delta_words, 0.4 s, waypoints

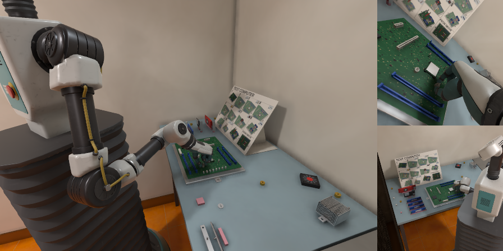R 39 471 633, 4 100 1, 95 -4 32, 3, tips 15 34 124, 16 58 126, 6 45 62, -10 42 56, -22 42 51. Base. Camera 510, -2 41 91, 100 6 0

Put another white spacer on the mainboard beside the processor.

R down 1 tipaway 0 open 8t500494501i500504500m500500500r500499500l500500500 B500500500
